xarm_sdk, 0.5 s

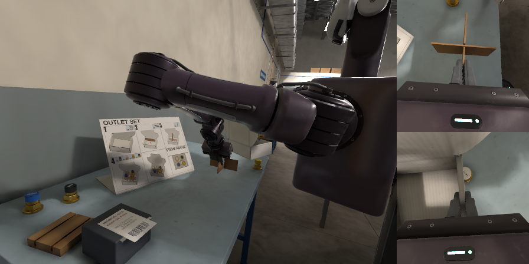R 592 -349 151, 8 32 -95, 97 -26 0, 9. L 464 -36 122, 23 -63 -74, -94 -34 0, 2. Base. Camera -32 621 391, 69 -70 -18, -70 -71 8
right.set_servo_cartesian([592.2, -349.1, 151.2, -179.9, -19.1, 74.9])
right.set_gripper_position(69)
left.set_servo_cartesian([464.4, -36.0, 122.5, 180.0, -42.1, -70.2])
left.set_gripper_position(17)
base.move(0.0, 0.0, 0.0)

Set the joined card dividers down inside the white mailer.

right.set_servo_cartesian([576.1, -333.1, 142.0, -180.4, -21.9, 58.6])
right.set_gripper_position(0)
left.set_servo_cartesian([443.8, 10.2, 129.1, 179.9, -42.1, -70.2])
left.set_gripper_position(2)
